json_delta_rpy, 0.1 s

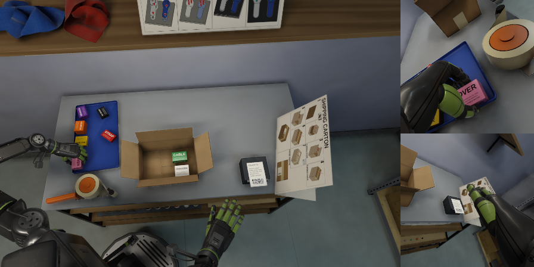R 437 -220 298, 30 5 -95, 93 20 30, 30, tips 55 104 74, 27 144 97, 4 154 102, -18 145 97, -40 122 85. L 258 489 29, -8 -9 -99, -76 64 0, 44, tips 15 -11 125, 21 -69 126, 4 -70 126, -13 -68 122, -27 -72 109. Base. Camera 314 -238 1237, 34 28 -90, 66 -75 1

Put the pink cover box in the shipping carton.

{"left": {"grip": 0.27, "thumb": {"thumb_x": 0.5, "thumb_y": -5.5, "thumb_z": -1.0}, "index": {"index_x": -0.5, "index_y": 2.5, "index_z": -0.4}, "middle": {"middle_x": 0.0, "middle_y": 1.5, "middle_z": -0.7}, "ring": {"ring_x": 0.0, "ring_y": -1.0, "ring_z": -0.4}}}
